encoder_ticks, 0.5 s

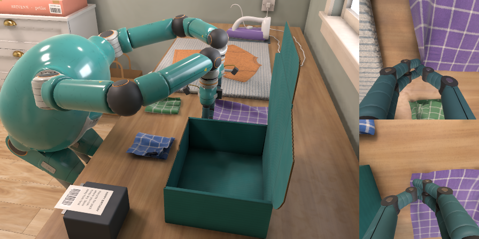R joints 132 55 -77 82 103 -93 -33, 598 -99 802, 0 6 -100, 0 100 6, 0, tips 0 1 143, 12 -4 145, -12 -6 143. L joints 134 53 -80 80 -77 94 -33, 599 93 801, 0 -1 -100, 0 -100 1, 0, tips 0 3 145, 12 -5 146, -12 -4 146. Torso joints 229. Base. Camera 710 -1018 1382, -19 83 -53, 98 22 0
3549,2674,1169,2983,3216,991,1676,0,0,1,143,12,-4,145,-12,-6,143,3572,2647,1138,2962,1169,3113,1677,0,0,3,145,12,-5,146,-12,-4,146,229,0,0,2048

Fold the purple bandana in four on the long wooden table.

3562,2691,1181,3009,3230,971,1693,0,0,0,142,12,0,145,-12,0,144,3587,2663,1149,2989,1183,3133,1695,0,0,-25,125,12,19,133,-12,20,132,229,0,0,2048
